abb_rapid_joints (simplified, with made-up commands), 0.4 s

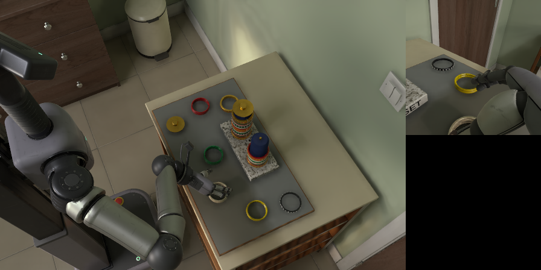R joints 71 59 74 131 9 99 -10, 457 -190 900, 66 12 -74, 25 -96 7, 81, tips 13 -8 104, 20 86 105, 6 86 105, -8 34 55. Torso joints 802. Base. Camera 272 -633 2117, 15 45 -88, 92 -39 -5
MoveAbsJ [71.0,59.0,73.9,131.1,9.2,99.1,-9.7], v10, fine, tool0;
g_MoveTo 80.6;
Set_thumb [12.9,-7.8,103.9];
Set_index [20.3,86.2,105.2];
Set_middle [5.7,86.1,105.5];
Set_ring [-8.2,34.0,55.1];
Set_torso [802.4];
Set_base [0.0,0.0,0.0];

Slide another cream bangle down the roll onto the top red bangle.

MoveAbsJ [65.6,57.2,69.2,128.7,4.0,101.1,-2.3], v150, fine, tool0;
g_MoveTo 80.3;
Set_thumb [12.8,-8.1,104.6];
Set_index [20.2,86.1,106.0];
Set_middle [5.7,86.3,105.4];
Set_ring [-8.2,34.0,55.3];
Set_base [0.0,-0.1,0.0];
